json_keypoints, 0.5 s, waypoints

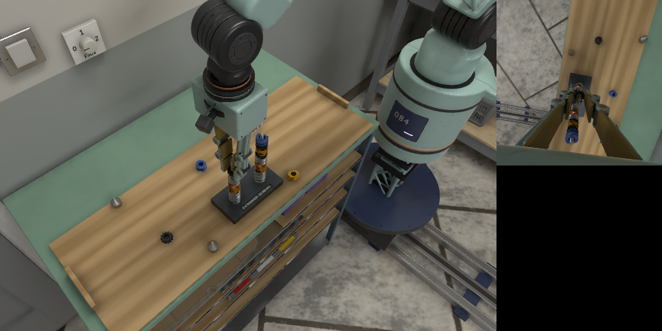R 811 -121 173, -1 0 -100, 5 -100 0, 28. Camera 1145 269 858, -42 -43 -80, -72 69 0
{"arm": {"points": [811.6, -121.3, 292.6, 809.8, -97.4, 172.6, 812.2, -145.6, 172.7]}}

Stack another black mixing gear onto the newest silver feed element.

{"arm": {"points": [810.8, -122.0, 279.4, 809.2, -89.4, 159.5, 812.6, -154.0, 159.3]}}
